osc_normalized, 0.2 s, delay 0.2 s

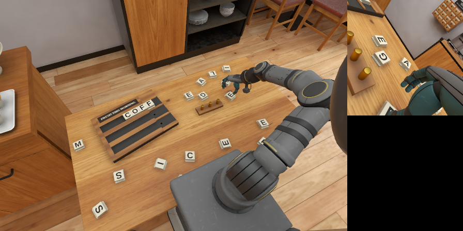R 472 -283 66, 0 0 -100, 95 32 0, 47, tips 13 9 104, 20 69 106, 5 69 105. Base. Camera 20 244 794, 49 -24 -84, -43 -90 0

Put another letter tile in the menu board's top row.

[-0.001, 0.001, -0.016, 0.000, 0.000, 0.000, -0.16, 0.000, 0.000, 0.000, 0.000, 0.000, 0.000, 0.000, 0.000, 0.000, 0.000, 0.000, 0.000]
